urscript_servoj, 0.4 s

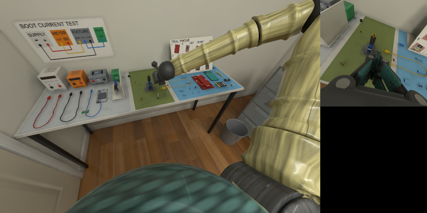R joints 137 45 39 129 50 51 97, 734 -192 955, 74 4 -67, 5 -100 0, 0. Torso joints 523. Base. Camera 126 -25 1371, 65 -21 -73, -31 -95 0
servoj([2.3915, 0.7841, 0.6825, 2.2597, 0.8741, 0.8919, 1.6874])
rq_move(255)
set_torso([0.523])
set_base([0.000, 0.000, 0.0000])

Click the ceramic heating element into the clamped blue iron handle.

servoj([2.3735, 0.8151, 0.6716, 2.3244, 0.8059, 0.9338, 1.7393])
rq_move(168)
